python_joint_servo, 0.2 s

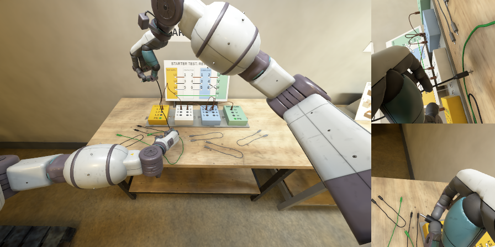R joints 102 19 -59 100 76 -84 23, 656 150 413, -6 4 -100, 58 81 0, 0, tips 25 45 133, 27 70 135, 9 56 79. L joints 75 50 -89 131 -16 -72 16, 644 118 110, 79 45 -42, -51 86 -5, 11, tips 24 -36 133, 26 -81 135, 9 -55 93. Torso joints 507. Base. Head 0 43. Camera 180 0 623, 73 0 -68, 0 -100 0
right.servo_j([1.781, 0.330, -1.029, 1.749, 1.335, -1.463, 0.408])
right.gripper.move(0.000)
right.move_thumb(0.025, 0.045, 0.133)
right.move_index(0.027, 0.070, 0.135)
right.move_middle(0.009, 0.056, 0.079)
left.servo_j([1.310, 0.868, -1.549, 2.284, -0.273, -1.262, 0.284])
left.gripper.move(0.011)
left.move_thumb(0.024, -0.036, 0.133)
left.move_index(0.026, -0.081, 0.135)
left.move_middle(0.009, -0.055, 0.093)
torso.move(0.507)
base.move(0.000, 0.000, 0.000)
head.move(-0.002, 0.750)

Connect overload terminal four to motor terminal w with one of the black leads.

right.servo_j([1.768, 0.334, -1.035, 1.760, 1.323, -1.453, 0.410])
right.move_thumb(0.026, 0.053, 0.129)
right.move_index(0.029, 0.060, 0.129)
left.servo_j([1.287, 0.809, -1.564, 2.259, -0.310, -1.296, 0.289])
left.gripper.move(0.012)
head.move(0.000, 0.750)
